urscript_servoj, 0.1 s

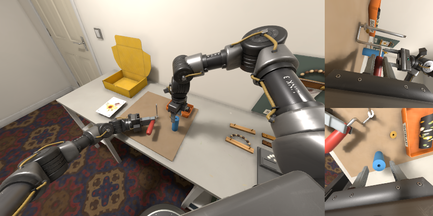R joints 108 26 -119 102 -67 11 -55, 529 -217 924, 0 0 -100, 63 -78 0, 60. L joints 56 13 -81 60 -15 45 138, 577 -93 879, -6 -100 0, 0 0 100, 22. Torso joints 714. Base. Head -16 44. Camera 130 -23 1414, 69 -20 -69, -27 -96 0
servoj([1.8813, 0.4596, -2.0688, 1.7821, -1.1684, 0.1979, -0.9571]) # right
rq_move(115) # right
servoj([0.9783, 0.2305, -1.4121, 1.0456, -0.2647, 0.7885, 2.4023]) # left
rq_move(205) # left
set_torso([0.714])
set_base([0.000, 0.000, 0.0000])
set_head([-0.2775, 0.7678])

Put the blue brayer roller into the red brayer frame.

servoj([1.8441, 0.4577, -2.0780, 1.7710, -1.1494, 0.1636, -0.9639]) # right
servoj([0.9782, 0.2310, -1.4116, 1.0469, -0.2648, 0.7882, 2.4030]) # left
rq_move(255) # left
set_base([0.000, 0.000, 0.0002])
